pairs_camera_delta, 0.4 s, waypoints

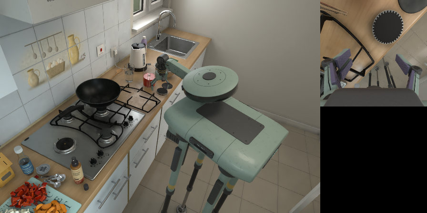R -4 -140 1649, -10 77 63, 97 -6 22, 106. Base. Camera 1934, 10 -77 -63

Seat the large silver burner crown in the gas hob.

position x=+32 y=-19 z=+60 rotation rx=+0.2 ry=+2.2 rz=+1.7 | base forward=+0 left=+0 turn_left=+0.0
